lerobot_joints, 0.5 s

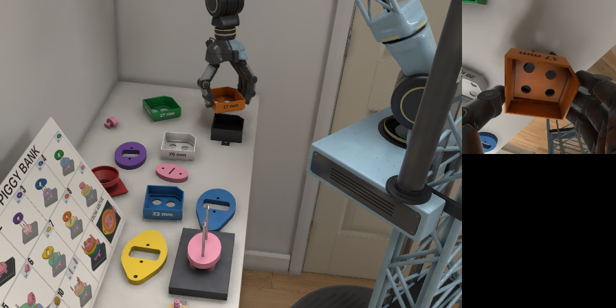R joints -27 32 -22 115 20 46 95, 593 108 109, -16 4 -99, -23 -97 0, 87, tips 0 -56 176, 30 58 178, 0 54 178, -30 50 178. Torso joints 524. Camera -437 1072 866, 59 -58 -56, -66 -75 7
{"j1.pos": -27.3, "j2.pos": 31.8, "j3.pos": -21.9, "j4.pos": 115.0, "j5.pos": 20.4, "j6.pos": 46.3, "j7.pos": 95.0, "grip.pos": 57, "thumb_x.pos": 0.0, "thumb_y.pos": -56.3, "thumb_z.pos": 175.8, "index_x.pos": 30.3, "index_y.pos": 57.6, "index_z.pos": 177.9, "middle_x.pos": 0.0, "middle_y.pos": 54.2, "middle_z.pos": 178.1, "ring_x.pos": -30.3, "ring_y.pos": 50.2, "ring_z.pos": 177.9, "t1.pos": 524.4}

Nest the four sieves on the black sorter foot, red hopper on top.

{"j1.pos": -30.6, "j2.pos": 29.9, "j3.pos": -24.9, "j4.pos": 121.2, "j5.pos": 29.1, "j6.pos": 42.6, "j7.pos": 112.4, "grip.pos": 48, "thumb_x.pos": 0.0, "thumb_y.pos": -33.6, "thumb_z.pos": 173.0, "index_x.pos": 30.3, "index_y.pos": 45.9, "index_z.pos": 177.8, "middle_x.pos": 0.0, "middle_y.pos": 45.6, "middle_z.pos": 178.0, "ring_x.pos": -30.3, "ring_y.pos": 33.7, "ring_z.pos": 176.1, "t1.pos": 524.4}
